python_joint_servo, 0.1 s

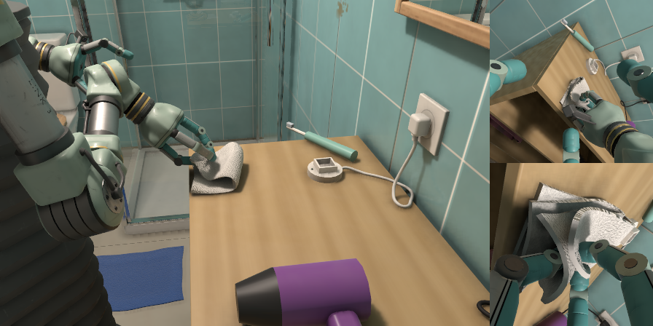R joints 5 16 -39 119 24 -145 138, 394 -254 883, 43 -59 -68, 40 -55 73, 7, tips 0 -8 146, 12 5 147, -6 13 145. L joints 11 33 -52 134 19 -51 -142, 398 -9 1005, 64 -70 -33, 22 -24 95, 89, tips 0 53 147, 46 -26 147, -45 -27 147. Torso joints 494. Camera -109 -752 1288, 67 53 -51, 61 -79 -2
right.servo_j([0.093, 0.286, -0.686, 2.079, 0.424, -2.538, 2.403])
right.gripper.move(0.007)
right.move_thumb(0.000, -0.008, 0.146)
right.move_index(0.012, 0.005, 0.147)
right.move_middle(-0.006, 0.013, 0.145)
left.servo_j([0.195, 0.572, -0.903, 2.334, 0.336, -0.884, -2.484])
left.gripper.move(0.089)
left.move_thumb(0.000, 0.053, 0.147)
left.move_index(0.046, -0.026, 0.147)
left.move_middle(-0.045, -0.027, 0.147)
torso.move(0.494)

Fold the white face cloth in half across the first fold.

right.servo_j([0.091, 0.289, -0.687, 2.075, 0.418, -2.529, 2.403])
right.gripper.move(0.041)
right.move_thumb(0.000, 0.025, 0.121)
right.move_index(-0.028, -0.017, 0.108)
right.move_middle(0.025, -0.015, 0.110)
left.gripper.move(0.090)
left.move_index(0.046, -0.027, 0.147)
left.move_middle(-0.046, -0.027, 0.147)
